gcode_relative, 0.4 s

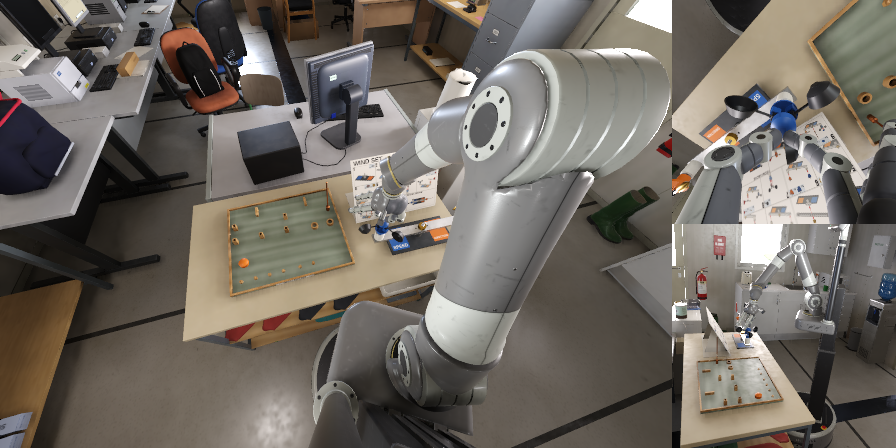R 508 118 229, 16 -4 -99, 21 98 -1, 0, tips 0 -15 176, 30 124 158, 0 9 178, -30 124 157. Base. Camera 7 174 925, 52 14 -85, 25 -97 0

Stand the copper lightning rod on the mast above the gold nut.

G91 G1 X4.6 Y10.8 Z33.0 A0.3 B0.6 C0.0 S40.3
M100 (thumb) 0.0 -20.1 0.0
M100 (middle) 0.0 23.8 0.0
